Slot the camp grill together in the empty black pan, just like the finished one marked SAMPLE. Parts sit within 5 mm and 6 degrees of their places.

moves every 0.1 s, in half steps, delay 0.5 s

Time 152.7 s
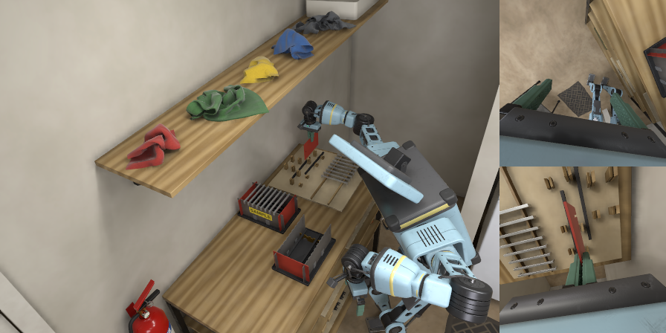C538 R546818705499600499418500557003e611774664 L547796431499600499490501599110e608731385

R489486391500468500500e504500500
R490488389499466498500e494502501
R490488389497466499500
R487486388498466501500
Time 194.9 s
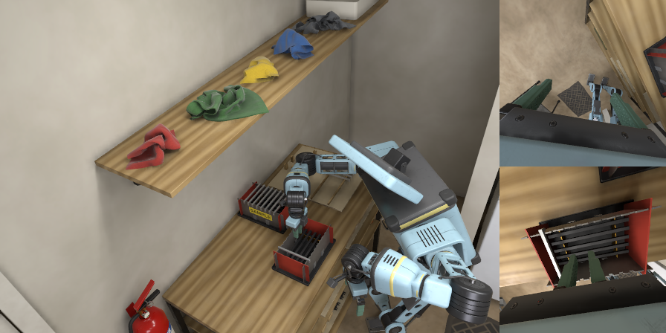C538 R510820536498600499557502582021e531781610 L547796431499600500490500599110e609732385

R544504599
R546508598
R548512597
R548518597
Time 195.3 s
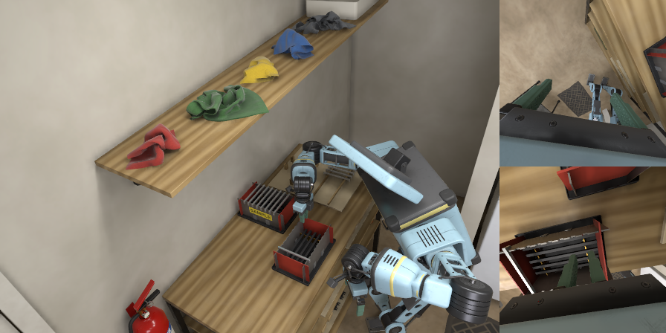C538 R520821558498600499557502582021e543781632 L547796431499600500490500599110e609732385

R547522595
R550524596502500499500
R550524596
R550524593
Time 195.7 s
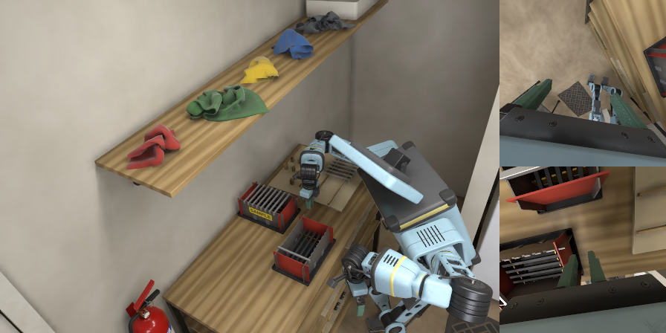C538 R528823578498600499557502582021e557781647 L547796431499600500490500599110e609732385

R550524593e625470514
R552524592502502499500
R552524592
R555524593
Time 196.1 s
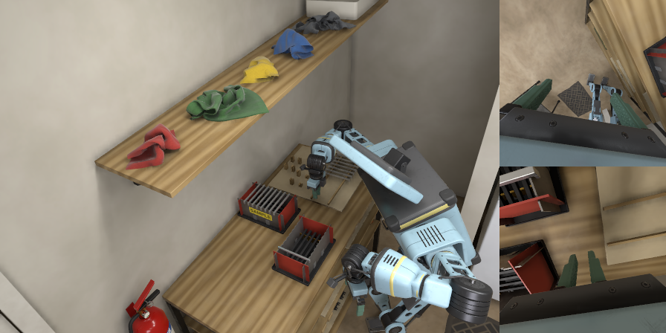C538 R541828602498600499557502582021e591775662 L547796431499600500490500599110e609732385

R555524593e600472478
R554524591e589478475
R554524591e578480472
R556524590e567482472
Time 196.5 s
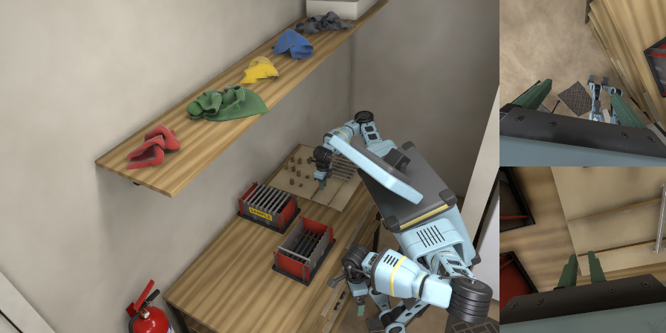C538 R551833620498600500557501582021e612770664 L547796431499600500490500599110e609732385

R553524582e552488475
R541520564
R527516544
R515510522
